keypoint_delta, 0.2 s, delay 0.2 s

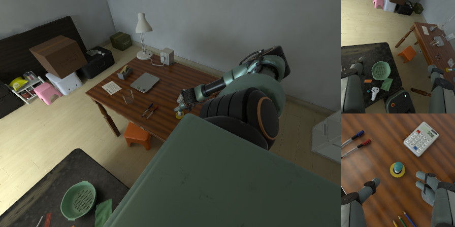R 78 707 572, -10 90 42, 91 -8 40, 78, tips 0 -48 145, 12 47 147, -12 47 147. L -633 506 29, -8 71 70, 77 -40 50, 126, tips 0 75 145, 12 -74 147, -12 -74 147. Camera 1598, 0 80 60, 100 0 0

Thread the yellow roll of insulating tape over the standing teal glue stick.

R499496495496502497504502500t500500500i500500500m500500500 L499501501
